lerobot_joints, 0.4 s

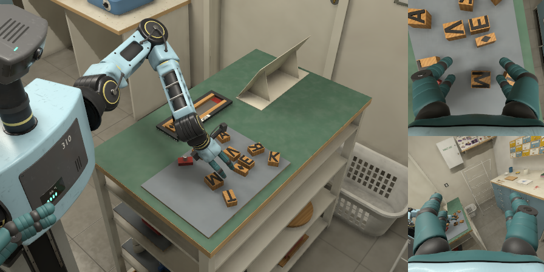R joints 27 53 42 128 -70 82 -70, 368 -274 550, 66 74 -10, 68 -65 -34, 112, tips 19 -66 131, 19 66 131, -19 66 131, -19 -66 131. L joints 20 98 -51 137 -138 73 25, 342 420 81, 26 39 -88, 84 -55 0, 79, tips 18 48 131, 19 -48 131, -19 -48 131, -19 48 131. Torso joints 781. Base. Camera 659 -486 1032, -28 70 -66, 93 37 0
{"right_j1.pos": 27.3, "right_j2.pos": 52.9, "right_j3.pos": 41.7, "right_j4.pos": 127.8, "right_j5.pos": -69.6, "right_j6.pos": 82.1, "right_j7.pos": -70.5, "right_grip.pos": 100, "right_thumb_x.pos": 18.6, "right_thumb_y.pos": -65.8, "right_thumb_z.pos": 131.2, "right_index_x.pos": 18.6, "right_index_y.pos": 65.7, "right_index_z.pos": 131.2, "right_middle_x.pos": -18.6, "right_middle_y.pos": 65.7, "right_middle_z.pos": 131.2, "right_ring_x.pos": -18.6, "right_ring_y.pos": -65.7, "right_ring_z.pos": 131.2, "left_j1.pos": 19.6, "left_j2.pos": 97.9, "left_j3.pos": -51.2, "left_j4.pos": 137.2, "left_j5.pos": -137.6, "left_j6.pos": 73.0, "left_j7.pos": 24.5, "left_grip.pos": 71, "left_thumb_x.pos": 18.1, "left_thumb_y.pos": 47.8, "left_thumb_z.pos": 131.2, "left_index_x.pos": 18.6, "left_index_y.pos": -47.9, "left_index_z.pos": 130.9, "left_middle_x.pos": -18.6, "left_middle_y.pos": -48.4, "left_middle_z.pos": 131.2, "left_ring_x.pos": -18.6, "left_ring_y.pos": 48.0, "left_ring_z.pos": 131.2, "t1.pos": 781.2, "forward.pos": 0.0, "left.pos": 0.0, "turn_left.pos": 0.0}

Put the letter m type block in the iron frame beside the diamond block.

{"right_j1.pos": 27.3, "right_j2.pos": 52.8, "right_j3.pos": 41.7, "right_j4.pos": 127.9, "right_j5.pos": -69.6, "right_j6.pos": 82.1, "right_j7.pos": -70.5, "right_grip.pos": 100, "right_thumb_x.pos": 18.6, "right_thumb_y.pos": -65.8, "right_thumb_z.pos": 131.2, "right_index_x.pos": 18.6, "right_index_y.pos": 65.7, "right_index_z.pos": 131.2, "right_middle_x.pos": -18.6, "right_middle_y.pos": 65.7, "right_middle_z.pos": 131.2, "right_ring_x.pos": -18.6, "right_ring_y.pos": -65.7, "right_ring_z.pos": 131.2, "left_j1.pos": 18.9, "left_j2.pos": 93.2, "left_j3.pos": -50.7, "left_j4.pos": 137.3, "left_j5.pos": -140.3, "left_j6.pos": 76.9, "left_j7.pos": 25.3, "left_grip.pos": 71, "left_thumb_x.pos": 18.2, "left_thumb_y.pos": 47.9, "left_thumb_z.pos": 131.2, "left_index_x.pos": 18.6, "left_index_y.pos": -48.4, "left_index_z.pos": 131.3, "left_middle_x.pos": -18.6, "left_middle_y.pos": -48.6, "left_middle_z.pos": 131.3, "left_ring_x.pos": -18.6, "left_ring_y.pos": 48.1, "left_ring_z.pos": 131.5, "t1.pos": 781.2, "forward.pos": 0.0, "left.pos": 0.0, "turn_left.pos": 0.0}
